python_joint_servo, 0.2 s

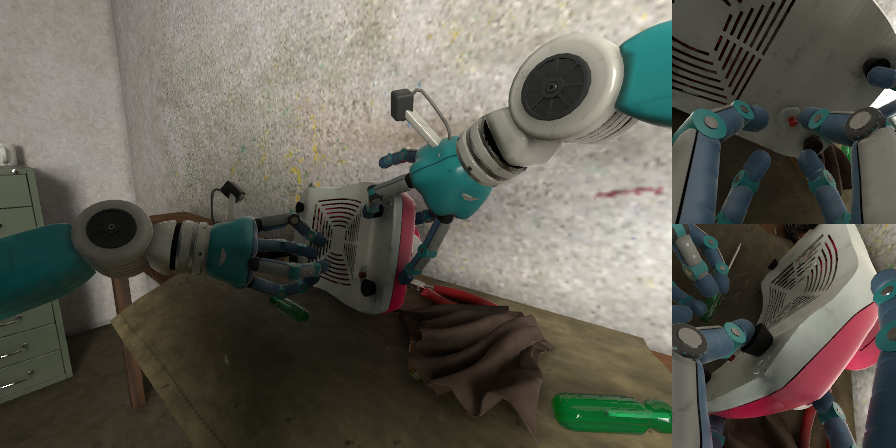R joints 91 0 -70 60 82 -32 102, 482 290 161, 18 83 -53, 92 -33 -21, 55, tips 0 -34 123, 75 0 122, 0 34 123, -78 0 120. L joints -20 42 15 129 82 -30 143, 413 363 103, 87 -46 -20, 15 -13 98, 33, tips 0 23 123, 23 0 123, 0 -23 123, -23 0 123. Torso joints 312. Head 44 12. Camera 145 65 234, 70 68 -21, 69 -72 0
right.servo_j([1.591, 0.002, -1.213, 1.047, 1.426, -0.565, 1.774])
right.gripper.move(0.055)
right.move_thumb(0.000, -0.034, 0.123)
right.move_index(0.075, 0.000, 0.122)
right.move_middle(0.000, 0.034, 0.123)
right.move_ring(-0.078, 0.000, 0.120)
left.servo_j([-0.344, 0.727, 0.261, 2.249, 1.436, -0.530, 2.488])
left.gripper.move(0.033)
left.move_thumb(0.000, 0.023, 0.123)
left.move_index(0.023, 0.000, 0.123)
left.move_middle(0.000, -0.023, 0.123)
left.move_ring(-0.023, 0.000, 0.123)
torso.move(0.312)
head.move(0.768, 0.211)

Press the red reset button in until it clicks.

right.servo_j([1.587, 0.003, -1.211, 1.048, 1.429, -0.560, 1.770])
right.gripper.move(0.040)
right.move_thumb(0.000, -0.015, 0.116)
right.move_middle(0.000, 0.006, 0.112)
right.move_ring(-0.076, 0.000, 0.122)
left.servo_j([-0.347, 0.716, 0.227, 2.266, 1.435, -0.531, 2.464])
head.move(0.767, 0.212)
